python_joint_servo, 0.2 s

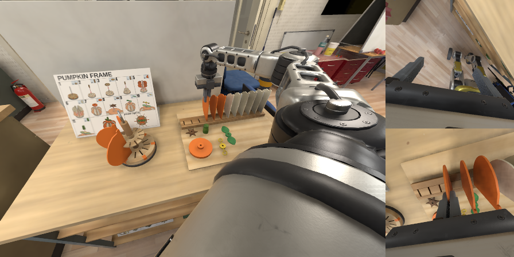R joints 78 77 -80 78 -92 88 36, 422 -526 146, -1 0 -100, -57 -82 0, 3. L joints 108 71 -77 134 -64 106 -112, 280 249 302, 0 0 -100, 0 -100 0, 110. Torso joints 447. Base. Head -48 45. Camera 95 -61 503, 47 -52 -71, -74 -67 0
right.servo_j([1.358, 1.345, -1.392, 1.357, -1.612, 1.539, 0.620])
right.gripper.move(0.003)
left.servo_j([1.885, 1.233, -1.352, 2.340, -1.124, 1.856, -1.957])
left.gripper.move(0.110)
torso.move(0.447)
base.move(0.000, 0.000, 0.000)
head.move(-0.836, 0.787)

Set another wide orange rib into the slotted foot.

right.servo_j([1.459, 1.341, -1.438, 1.372, -1.602, 1.595, 0.641])
right.gripper.move(0.000)
left.servo_j([1.884, 1.234, -1.353, 2.340, -1.125, 1.856, -1.958])
